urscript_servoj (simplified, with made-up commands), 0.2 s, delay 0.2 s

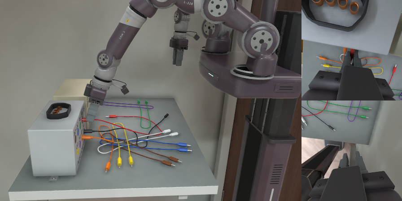R joints 53 -3 31 136 10 15 -80, 190 -349 235, 4 2 -100, 30 -95 -1, 25. L joints -14 56 10 82 -15 15 28, 578 78 125, 31 -1 -95, 1 -100 1, 12. Torso joints 865. Base. Camera 465 989 524, -10 -93 -34, -99 10 4
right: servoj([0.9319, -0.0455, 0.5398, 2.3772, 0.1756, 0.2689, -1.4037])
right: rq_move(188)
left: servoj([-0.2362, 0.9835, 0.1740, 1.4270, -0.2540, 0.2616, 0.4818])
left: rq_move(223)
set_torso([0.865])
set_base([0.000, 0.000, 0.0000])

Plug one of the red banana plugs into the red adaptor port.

right: servoj([0.9222, -0.0401, 0.5372, 2.3744, 0.1690, 0.2691, -1.3877])
left: servoj([-0.2294, 1.0231, 0.1506, 1.3633, -0.2584, 0.2818, 0.4754])
left: rq_move(255)
